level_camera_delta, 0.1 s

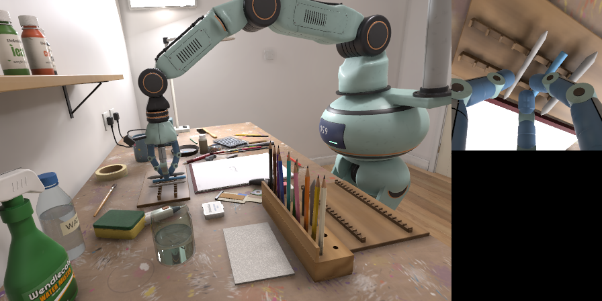R -195 268 685, -1 100 1, -19 -1 98, 15, tips 0 -23 147, 10 6 147, -10 6 146. Base. Camera 328, -2 30 95, 100 7 0

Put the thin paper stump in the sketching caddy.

R500503499500500500499t500500500m500500500 B500500500
